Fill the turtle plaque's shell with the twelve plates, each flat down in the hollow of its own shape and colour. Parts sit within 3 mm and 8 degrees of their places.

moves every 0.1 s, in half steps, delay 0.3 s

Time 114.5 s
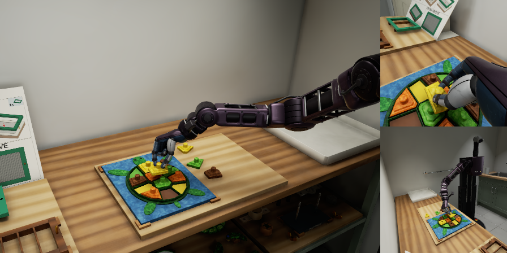C527 R483646474479586453409501542004t513527605i513551606m505537559r492534552l482533547e581604483

R490524485500490500500
hold
R501500498
hold
hold
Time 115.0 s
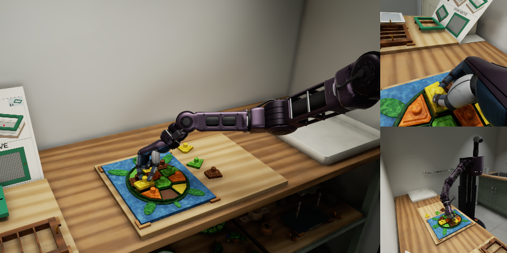C527 R475652467489586449402500522004t513527605i513551606m505537559r492534552l482533547e568605476

R502500499500504500500
R502504499500508500500
R502508499
R502510499
R501510498
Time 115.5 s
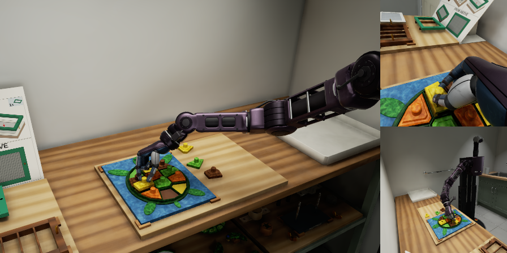C527 R475653467488586450403500523004t513527605i513551606m505537559r492534552l482533547e568605475

R501508498t501505499m500500499r500501499l500501500
R501504498t500502499i500498499
R502502499t500499500i500501500m500500501r500499500l500499500
Rt500497500i500503500m500500501r500499501l500499500
Rt500495500i500504500
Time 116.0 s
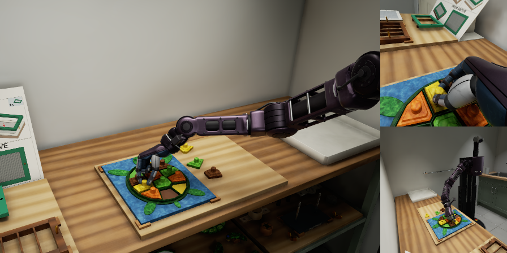C527 R475656467487586450403500525004t513527605i513551606m505537558r492534552l482533547e568606474

R501500498t500491500i500508500m500500501r500500501l500500501
Rt499492500i499506500m500500502r500500502
Rt500497500i500503500r500500503l501500501
Rm500500502r500500502l501500501
R504490501500502500500l501500501
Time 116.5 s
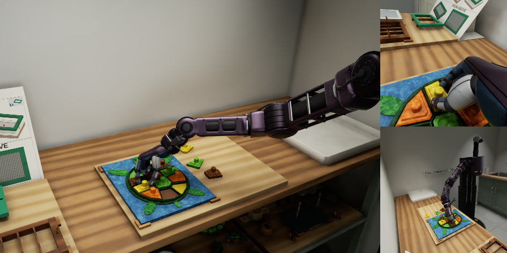C527 R475656467487586450403500525014t513520605i513558606m506537559r492533552l481533547e568606474

R509480505t500501500r500501501l500500502
R525474514500502500500
R543472523500504500500m500500501
R563474533498506501500
R577480542496508501500
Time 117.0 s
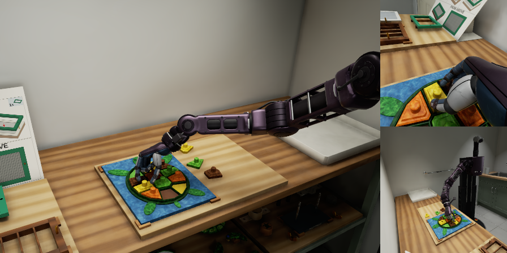C527 R476654468487586450404500526016t513519605i513559606m506537562r492534555l482533549e569606476

R584488548496508501500
R585496550498508501500
R585500550498510501500
R586500548496510501500
R588502549496510501500
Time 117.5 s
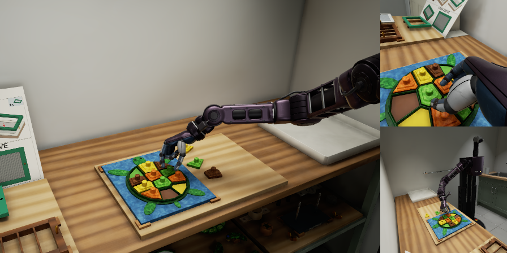C527 R494649479482584449406500533016t513520605i513559606m506536562r492534556l482533550e588602487

R585504550498508501500
R581506549498508501500
R577508544498508501500
R563512535498508501500
R543514523
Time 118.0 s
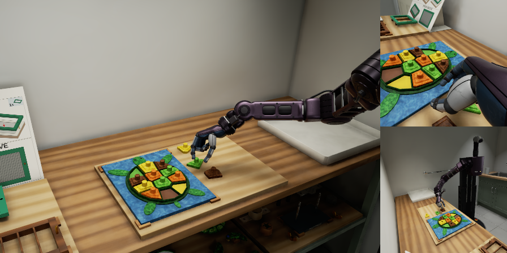C527 R517649493476583449409500541016t513520605i513559606m506536563r492534556l482533550e611601489

R524510511498502499500
R508504502
hold
hold
hold
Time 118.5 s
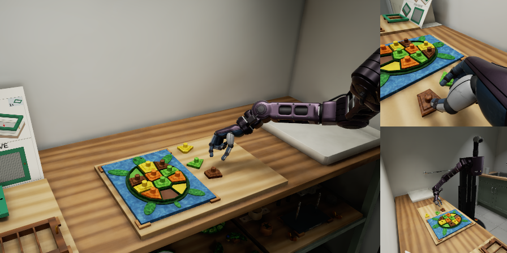C527 R530651500473581448411500545016t513520605i513559606m506536563r492534556l482533550e622602485

hold
R495512490
R491524483
R488530478501500498500
R490528478t500506500i500493500
R492522483
R493516488t500506500i500493500
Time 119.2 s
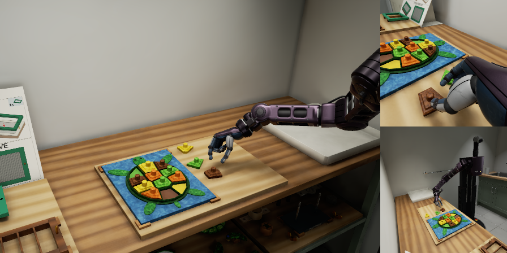C527 R529654499473581448411500545016t513520605i513559606m506536563r492534556l482533550e621604484

R496508493t500505500i501492500
Rt500505500i501493500
Rt500503499i500495498
Rt500505498i500493497m500500498r500500498l500500499
Ri501494497m500500497l501500498
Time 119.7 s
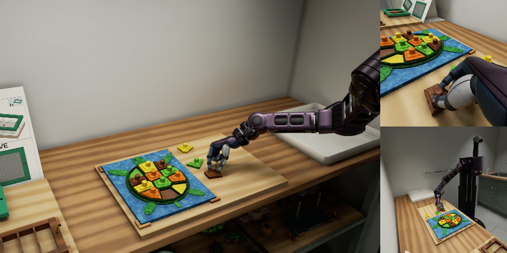C527 R527660495474581448411500545005t513526605i513552606m506536563r492534556l482533550e619607483

Rr500500497
R499496498m500500497l501501498
R497486495502502501500
R496474493502504501500
R491464489500512500500i500495499m500500499r500501499l500500499
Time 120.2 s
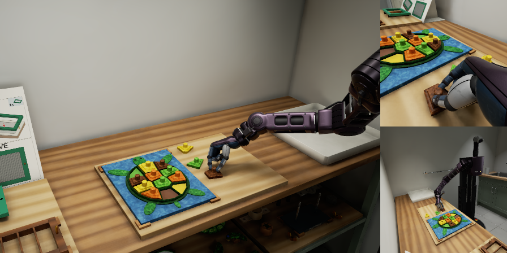C527 R527660495474582448411500545005t513526605i513550605m506537560r492534553l482533548e619607483

R485458481500522500500
R481460473500528500500
R476466468500532500500e505524476
R472472467500538500500
R472478467500538500500
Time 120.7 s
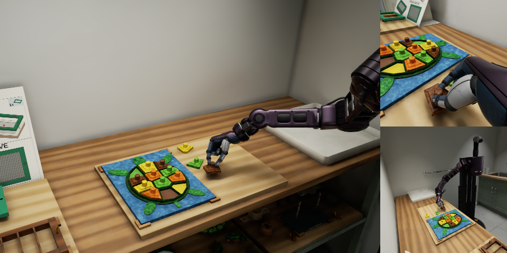C527 R525653493469582451415500553005t513526605i513550606m506537558r492535552l482533546e622604484

R472484467500538500500
R472490467500538500500
R472494467500538500500
R472496467500538500500
R472498467502538501500
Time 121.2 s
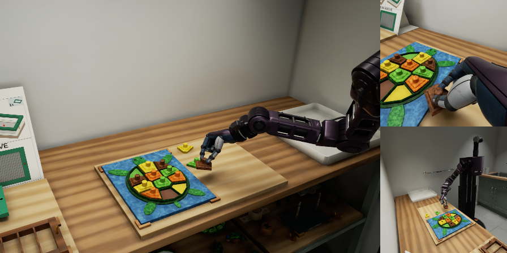C527 R518646485455582464437500578005t513526605i513550606m506537558r492535551l482533546e619617471

R472500467502538501500
R473500465501538498500
R471500464501538498500e439520430
R470500466500538500500e441512432
R472500467502538501500e441506432
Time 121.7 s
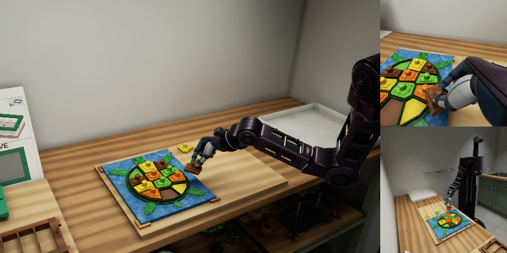C527 R510645478445581482469500595005t513526604i513550606m506537558r492535551l482533546e606630451

R472502467502538499500e441500432
R472504467500538500500e437494423
R472506467500538500500e437488417
R473510465500538500500e439482432
R472516467502536501500e445478446
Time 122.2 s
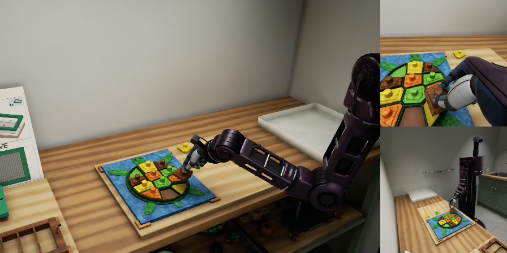C527 R502645469443582502505500600005t513526604i513550606m506537558r492535551l482533546e590633432

R475520472502534501500e448474451
R482524478500526500500e460480467
R488526484500516500500
R496516493500508500500
hold
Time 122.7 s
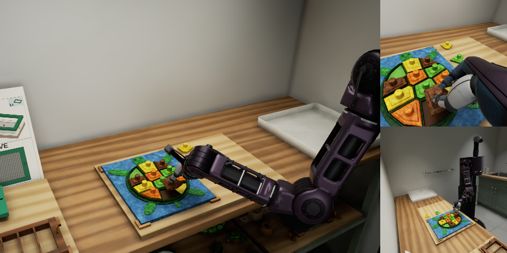C527 R495649462446581522538500592005t513526604i513550606m506537558r492535551l482533546e574628414

hold
hold
hold
hold
hold
R502500499
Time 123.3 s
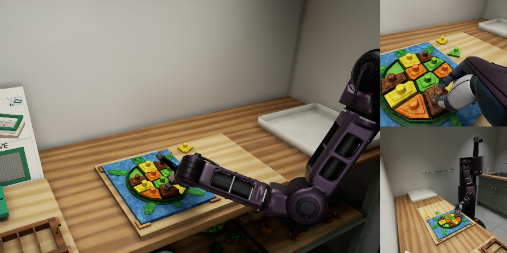C527 R493653460448582526545500589005t513526604i513550606m506537558r492535551l482533546e571626412

hold
R502498499
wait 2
R502502499501502498500
R505504497500506500500
R502508499
R502512499
R502510499
R502506499t501504499i500496499
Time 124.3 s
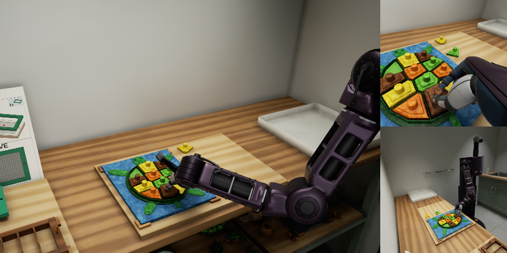C527 R494653460449582527547500588005t513526604i513550606m506537558r492535551l482533546e571626412

R501504498t500501500i500499500
Rt500499500i500501500
Rt500497500i500503500
R502500499t500495500i500505500
Rt500493500i499509499m500500502r500500502l500500501
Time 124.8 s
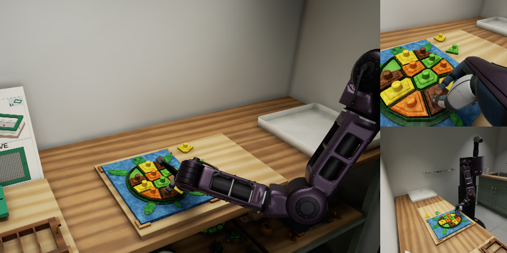C527 R494656460449582527547500588005t513526605i513551606m506537558r492535551l482533546e571626412

Rt500496500i500506499m500499503r500499503
Rt500499500l500500501
R501496498m500500502l500500501
R502488501500498500500m500501502r500500501l500500501
R508478509500494500500i500499500l500500501
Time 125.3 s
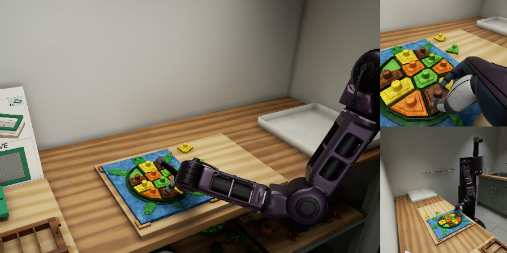C527 R494656460449582527547500588016t512519605i513559605m506536559r492535553l482533547e571626412

R520472531502488501500r500500501l500500501e523514528
R530472555502482501500l500500501e539522551
R539480572499476502500l500500501e548522550
R546486585499470502500e555520546
R551492588501468502500l501499501
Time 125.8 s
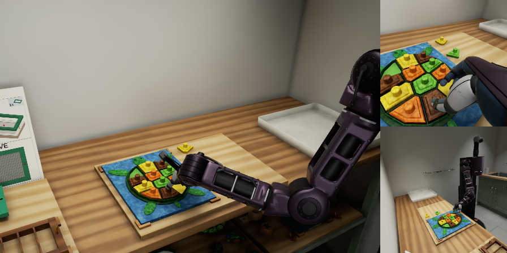C527 R495652463448582525543500590015t512520605i513559605m506537562r492534555l482533548e574627414

R552496591501468502500e573514591
R551500590501468502500e579504605
R549500589501468502500e581492607
R546502585501468502500e579478607
R542506575499472502500e570470594
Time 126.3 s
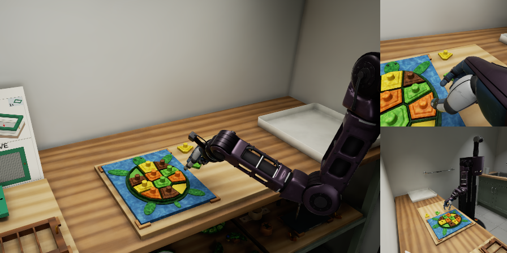C527 R507649485442581510518500598015t512520605i513559605m506537562r492534555l482533550e590633431

R533512558499478502500
R522512540499486502500
R511508518499494502500
R503502503500498500500
hold
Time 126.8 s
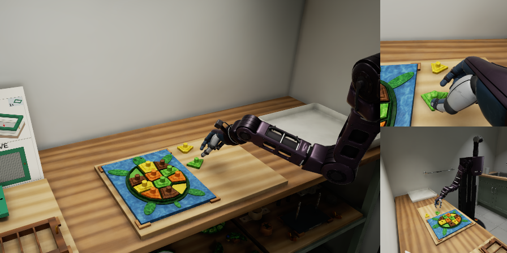C527 R519651506440580495491500600015t512520605i513559605m506537562r492534556l483532550e609627456

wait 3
R499500498
hold
R499500498
R499500498
hold
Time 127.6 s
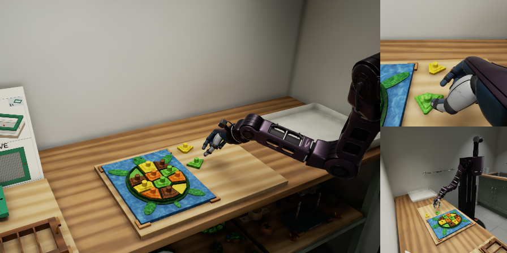C527 R520652508440580493488500599015t512520605i513559605m506537562r492534556l483532550e611626459

hold
R491512495
R483522495
R476528495
R476528495t500506500i500496500
R482522497
R488516497t500505500i500496500
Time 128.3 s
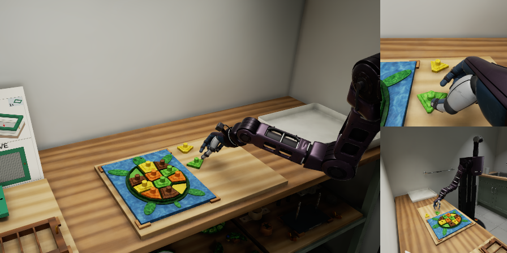C527 R517655508440580493488500599015t512520605i513559605m506537562r492534556l483532550e609627458

R495508496t500505500i500496500
Rt500505500i500496500
Rt500505500i500496500
Rt500503499i500498499
Rt500505498i501495498m500500498r500500498l500501499
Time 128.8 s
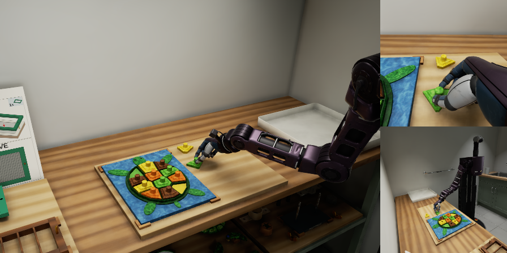C527 R514660507440579493488500599006t513527605i513553605m506537562r492534556l483532550e604628456

Rm500500497l500500498
R499498498t500506498i501494499r500500497l500500498
R499486498500498500500m500500498l500500498
R497472497
R489458495500494500500m500500498r500501498l500501499
R478448489500488500500
R460444480500478500500
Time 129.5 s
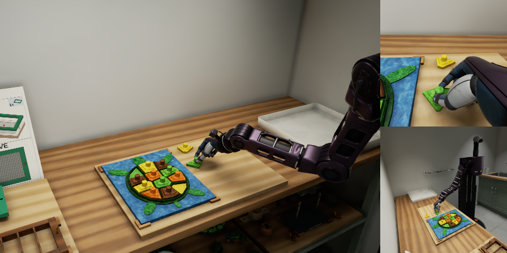C527 R514659507440580492487500599004t513528604i513552605m506537559r492534553l482533548e604627457

R443448473500470500500e475472551
R434464470500466500500e466470551
R431480467500464500500e460470544
R429490466500462500500
R431496467500462500500
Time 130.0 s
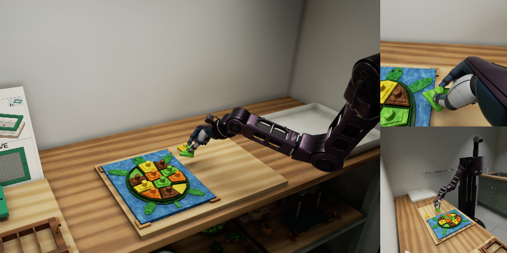C527 R505646503442579483473500596004t512528604i513552606m506537557r492535551l482534547e601623465

R431498467499464502500
R431498467499464502500
R431500467500464500500
R432506467500464500500
R434518470499466502500
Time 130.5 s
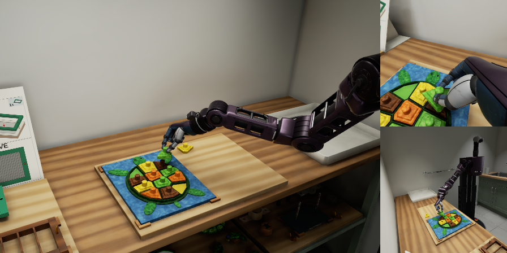C527 R486644494451580465442500581004t512528604i513552606m506537557r492535551l482534547e588615475

R441530474499470502500
R458534481502480501500
R479534487502488501500
R493522494
R499506498t502505499
